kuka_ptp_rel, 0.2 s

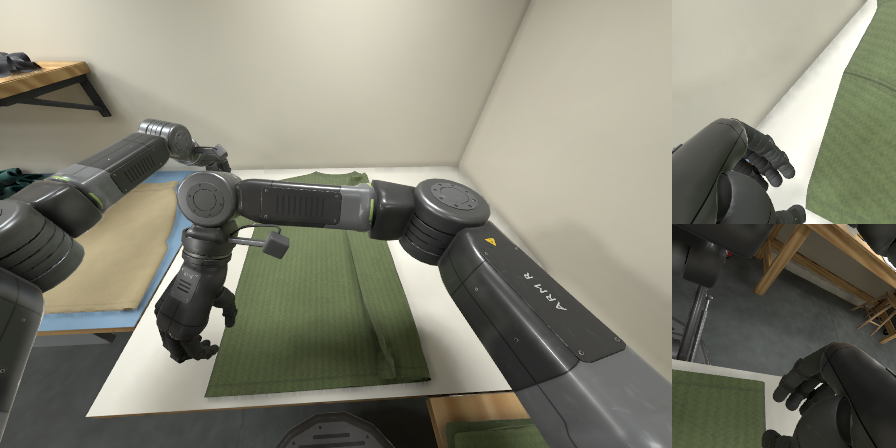R joints 98 -7 -83 83 121 -80 -65, 302 174 94, 0 0 -100, -89 45 0, 27, tips 15 26 124, 21 68 126, 4 68 125, -12 68 122, -28 69 110. L joints 99 31 -88 44 82 -53 2, 756 315 72, 5 8 -100, -98 18 -3, 25, tips 15 -27 124, 21 -67 126, 4 -67 125, -13 -68 122, -28 -70 109. Torso joints 187. Base. Head -3 35. Camera 161 -2 472, 71 -4 -70, -5 -100 1

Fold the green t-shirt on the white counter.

R: PTP_REL {A1 -0.47, A2 -2.95, A3 -2.21, A4 -1.40, A5 1.30, A6 -0.41, A7 -4.19}
R: GRIP(26.8)
L: PTP_REL {A1 -0.44, A2 -0.27, A3 -0.29, A4 -0.37, A5 -0.49, A6 0.64, A7 0.48}
